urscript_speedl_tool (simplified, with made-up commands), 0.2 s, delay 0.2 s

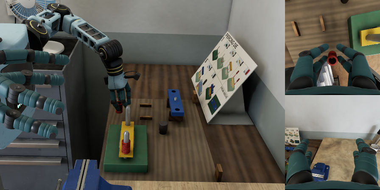R -115 204 372, 94 29 17, 16 4 -99, 112, tips 19 -66 131, 19 66 131, -19 66 131, -19 -66 131. L -55 611 1026, 21 98 -3, -18 1 -98, 17, tips 19 17 131, 19 -17 131, -19 -20 132, -19 20 133. Base. Camera 704, 2 48 87, 100 -3 0

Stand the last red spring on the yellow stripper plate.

right: speedl(in_tool([0.000, 0.000, 0.000, 0.00, 0.00, 0.00]), a=5)
right: rq_move(0)
right: set_thumb([0.000, 0.000, 0.000])
right: set_index([0.000, 0.000, 0.000])
right: set_middle([0.000, 0.000, 0.000])
right: set_ring([0.000, 0.000, 0.000])
left: speedl(in_tool([0.113, 0.129, -0.142, 0.00, 0.00, 0.00]), a=5)
left: rq_move(214)
left: set_thumb([0.000, 0.000, 0.000])
left: set_index([0.000, 0.000, 0.000])
left: set_middle([0.000, 0.005, -0.005])
left: set_ring([0.000, -0.005, -0.005])
set_base([0.000, 0.000, 0.00])
